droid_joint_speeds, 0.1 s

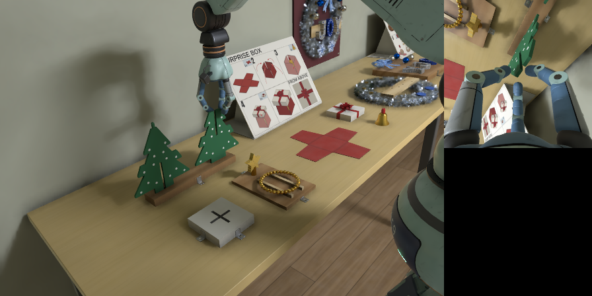R joints 35 38 79 6 55 -1, 480 -342 964, 4 -2 -100, 80 -60 4, 29, tips 0 -22 147, 19 11 147, -19 11 147. Torso joints 282. Base. Camera 273 562 1309, 20 -87 -46, -98 -18 -10

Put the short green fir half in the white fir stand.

[-0.02, 0.09, 0.05, 0.01, -0.14, 0.01, 0.88, 0.000, 0.015, 0.000, -0.013, -0.008, 0.000, 0.013, -0.007, 0.000, 0.000, 0.000, 0.000, 0.00]
